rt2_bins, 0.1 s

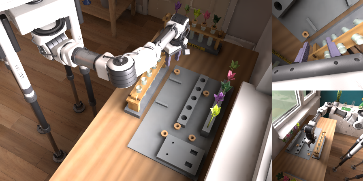R 485 448 932, 0 -1 -100, 2 -100 1, 48. Base. Camera 1083 -234 1880, -47 37 -80, 60 80 1

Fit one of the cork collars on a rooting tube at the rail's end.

0 127 139 115 128 128 122 143 128 128 128
